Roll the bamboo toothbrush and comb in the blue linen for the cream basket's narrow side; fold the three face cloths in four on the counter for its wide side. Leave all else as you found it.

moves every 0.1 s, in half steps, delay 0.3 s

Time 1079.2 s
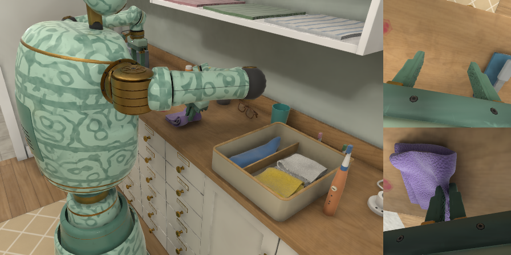C530 R506645517478595524563532429008e547576439 L446615588500600500442500582070e376573586

R502456488495492496500
R504450482493490496500
R507444477492488493500
R509442471492486491500
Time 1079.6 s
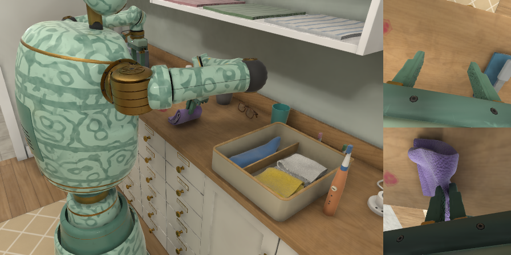C530 R507637516480596522564529429008e547571439 L446615588500600500442500582070e376573586

R512444464492482491500
R514448458494478494500
R514458456494478494500
R517466455494478494500
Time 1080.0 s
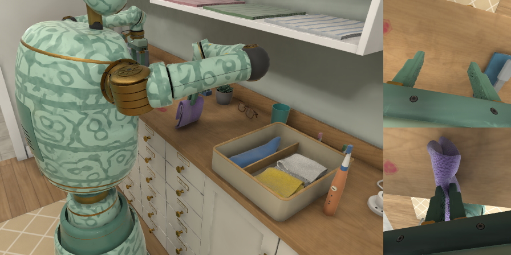C530 R509625511483597516571523434008e546561437 L446615588500600500442500582070e376573586

R515476461496482494500
R513482466497486497500
R509490480497492497500
R502498492498496499500
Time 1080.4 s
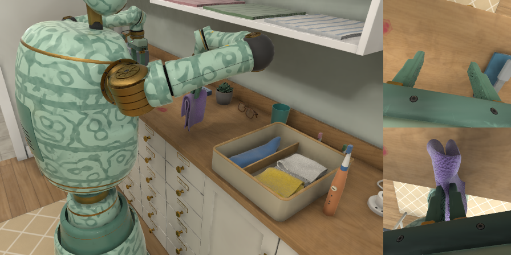C530 R512614501487599509583516446008e546552429 L446615588500600500442500582070e376573586

hold
hold
hold
hold
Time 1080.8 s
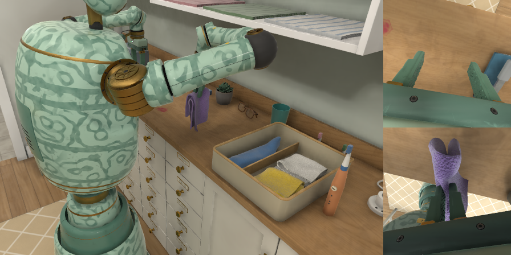C530 R514612498487599507586514451008e546550427 L446615588500600500442500582070e376573586

hold
hold
hold
hold
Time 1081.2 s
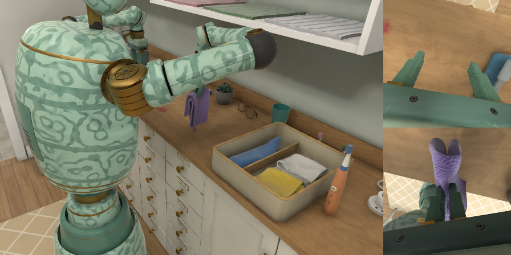C530 R514612498487599507586514450008e546550427 L446615588500600500442500582070e376573586

hold
hold
hold
hold
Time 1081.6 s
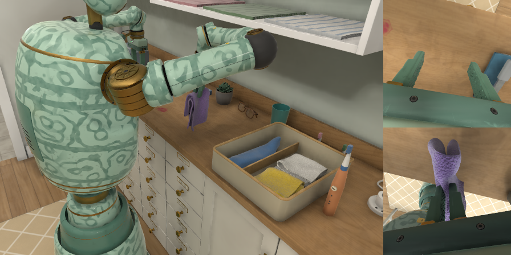C530 R514612498487599507586514450008e546550427 L446615588500600500442500582070e376573586

hold
hold
hold
hold
